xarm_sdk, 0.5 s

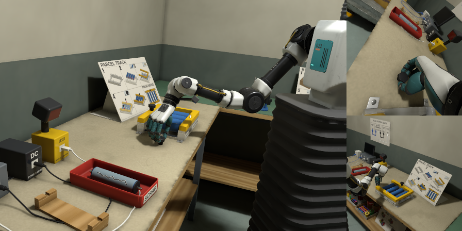R 585 -170 28, 0 0 -100, 74 67 0, 29, tips 15 27 124, 22 71 125, 4 70 125, -12 66 122, -28 68 109. Base. Camera 829 902 479, -24 -92 -30, -97 22 10
arm.set_servo_cartesian([585.4, -169.8, 27.9, 179.8, 0.1, 132.1])
arm.set_gripper_position(253)
arm.move_thumb(15.2, 26.7, 123.6)
arm.move_index(21.5, 70.7, 125.1)
arm.move_middle(3.7, 69.8, 125.2)
arm.move_ring(-12.3, 66.5, 121.6)
arm.move_little(-27.6, 68.4, 109.4)
base.move(0.0, 0.0, 0.0)

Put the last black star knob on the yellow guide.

arm.set_servo_cartesian([585.8, -169.2, 66.1, 179.8, 0.1, 132.1])
arm.set_gripper_position(114)
arm.move_thumb(17.2, 47.7, 117.6)
arm.move_index(20.4, 57.7, 122.0)
arm.move_middle(4.6, 61.7, 122.2)
arm.move_ring(-12.2, 65.1, 121.6)
arm.move_little(-27.5, 67.1, 109.4)
